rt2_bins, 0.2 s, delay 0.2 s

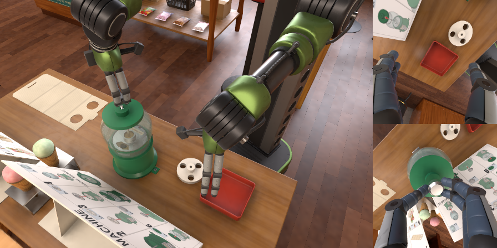R 670 -35 1061, 4 15 -99, 25 96 16, 18, tips 0 -17 143, 12 19 145, -12 16 145. L 594 221 965, 6 0 -100, -73 -68 -4, 126, tips 0 75 145, 12 -74 147, -12 -74 147. Base. Camera 873 438 1502, -45 -49 -75, -74 67 0

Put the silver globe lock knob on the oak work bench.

0 129 112 129 128 127 100 248 128 128 128 128 128 128 128 128 128 128 128 128 128 128 128 0 128 128 128 128 128 128 128 128 128 128 128 128
